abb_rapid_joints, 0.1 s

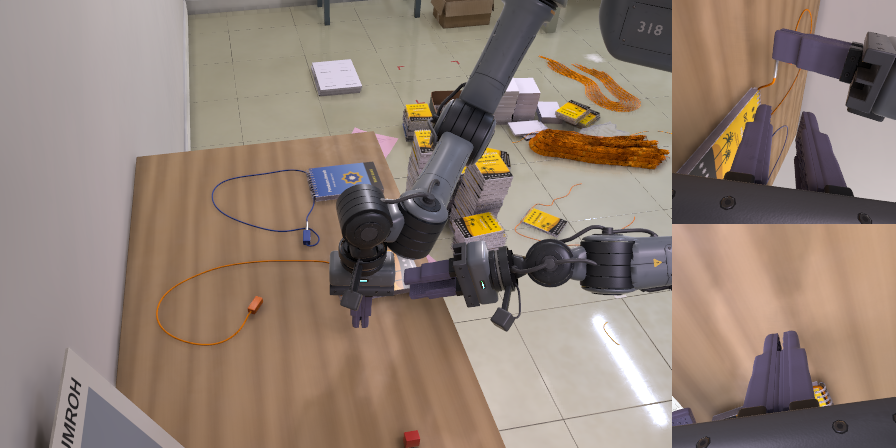R joints 30 10 -15 72 60 -109 100, 564 -311 53, 1 0 -100, 51 -86 1, 3. L joints 41 5 -79 76 -6 -11 -48, 486 -256 88, 38 -86 -34, 14 -31 94, 23. Torso joints 449. Base. Camera 1149 14 830, -64 -40 -66, -53 85 -1
T_ROB_R: MoveAbsJ [30.3,10.4,-15.3,72.4,59.7,-108.8,99.6], vmax, fine, tool0;
T_ROB_R: g_MoveTo 2.7;
T_ROB_L: MoveAbsJ [40.6,5.3,-79.0,75.7,-6.3,-10.9,-47.7], vmax, fine, tool0;
T_ROB_L: g_MoveTo 23.0;
Set_torso [449.3];
Set_base [0.0,0.0,0.0];

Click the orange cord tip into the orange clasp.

T_ROB_R: MoveAbsJ [30.1,12.8,-18.2,74.9,61.8,-112.1,104.2], vmax, fine, tool0;
T_ROB_R: g_MoveTo 0.0;
T_ROB_L: MoveAbsJ [41.7,-0.5,-79.0,66.0,-6.2,-7.4,-48.2], vmax, fine, tool0;
Set_base [-0.1,-0.1,0.0];
